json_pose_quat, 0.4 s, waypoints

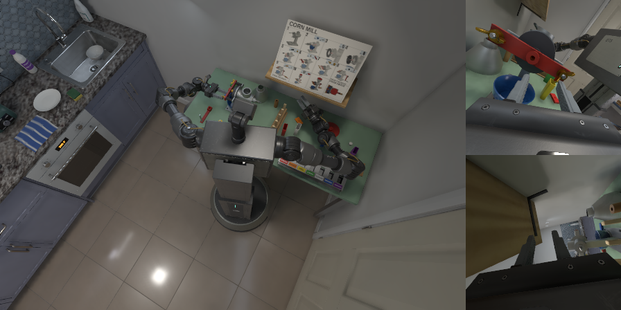R 473 -315 236, 70 67 25, 9 26 -96, 34. L 510 181 141, -33 -94 0, -90 32 31, 55. Base. Camera -454 -100 1489, 37 10 -92, 16 -99 -5
{"right": {"position": [0.473, -0.315, 0.236], "rotation": [0.744, -0.547, 0.276, -0.266], "gripper": 0.034}, "left": {"position": [0.510, 0.181, 0.141], "rotation": [0.634, 0.493, -0.505, 0.316], "gripper": 0.055}, "base": [0.000, 0.000, 0.000]}

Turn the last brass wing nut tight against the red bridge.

{"right": {"position": [0.474, -0.315, 0.235], "rotation": [0.743, -0.548, 0.276, -0.266]}, "left": {"position": [0.527, 0.176, 0.165], "rotation": [0.633, 0.497, -0.504, 0.314], "gripper": 0.054}}
